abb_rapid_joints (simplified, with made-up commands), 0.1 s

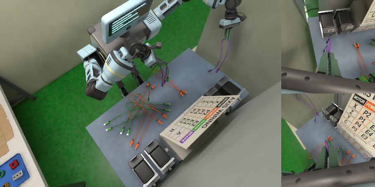R joints 135 23 -59 92 102 -89 19, 457 -5 516, 31 55 -78, 87 -49 0, 6. L joints 0 129 17 69 141 -71 -32, 549 523 394, 40 -19 -90, -41 -91 1, 5. Torso joints 439. Base. Camera 807 -381 1198, -37 23 -90, 64 76 -7
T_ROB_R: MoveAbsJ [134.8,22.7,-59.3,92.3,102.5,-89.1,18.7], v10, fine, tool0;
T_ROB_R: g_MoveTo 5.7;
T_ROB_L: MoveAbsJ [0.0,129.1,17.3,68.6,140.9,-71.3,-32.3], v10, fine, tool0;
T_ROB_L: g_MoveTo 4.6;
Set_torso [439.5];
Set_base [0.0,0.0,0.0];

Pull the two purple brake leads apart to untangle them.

T_ROB_R: MoveAbsJ [136.8,26.4,-58.4,94.8,103.4,-92.1,22.9], v300, fine, tool0;
T_ROB_R: g_MoveTo 0.2;
T_ROB_L: MoveAbsJ [-1.1,128.6,14.4,72.5,139.7,-66.9,-30.2], v300, fine, tool0;
T_ROB_L: g_MoveTo 0.0;
